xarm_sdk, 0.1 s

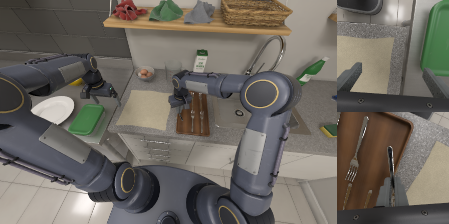R 469 40 73, 1 0 -100, -50 87 0, 5. L 384 400 157, 0 0 -100, -6 100 0, 110. Base. Head 11 54. Camera 44 15 636, 58 12 -81, 20 -98 0
right.set_servo_cartesian([469.2, 39.5, 73.3, -179.7, 0.2, -150.1])
right.set_gripper_position(42)
left.set_servo_cartesian([383.5, 399.7, 156.9, -179.9, 0.1, -176.4])
left.set_gripper_position(850)
base.move(0.0, 0.0, 0.0)
head.move(11.4, 53.7)

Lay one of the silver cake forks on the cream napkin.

right.set_servo_cartesian([469.6, 39.7, 73.3, -179.7, 0.2, -150.1])
right.set_gripper_position(1)
left.set_servo_cartesian([386.8, 385.7, 156.9, -179.8, 0.0, -176.9])
base.move(-0.1, 9.6, 0.3)
